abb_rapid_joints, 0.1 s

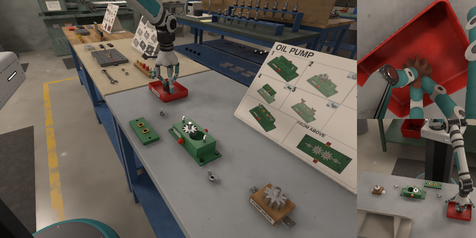R joints -36 66 58 0 56 22, 636 408 55, -1 0 -100, 97 23 -1, 7, tips 0 -11 147, 95 -31 143, 7 10 147, -7 9 146, -100 -33 140. Torso joints 750. Base. Camera 422 -411 432, 26 78 -57, 95 -31 0
MoveAbsJ [-35.7,65.7,58.2,-0.1,55.7,22.5], vmax, fine, tool0;
g_MoveTo 7.1;
Set_thumb [0.0,-11.3,146.7];
Set_index [94.7,-30.8,143.2];
Set_middle [7.0,9.7,146.7];
Set_ring [-6.5,9.2,146.3];
Set_little [-100.1,-32.6,139.9];
Set_torso [750.3];
Set_base [0.0,0.0,0.0];

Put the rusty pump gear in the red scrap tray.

MoveAbsJ [-35.6,65.8,58.4,-0.1,55.3,22.5], vmax, fine, tool0;
g_MoveTo 8.0;
Set_thumb [0.0,-11.7,146.2];
Set_index [94.6,-30.8,143.2];
Set_middle [6.8,10.7,146.7];
Set_ring [-6.4,10.1,146.2];
Set_little [-100.1,-32.5,140.0];
Set_base [-0.1,0.1,0.0];
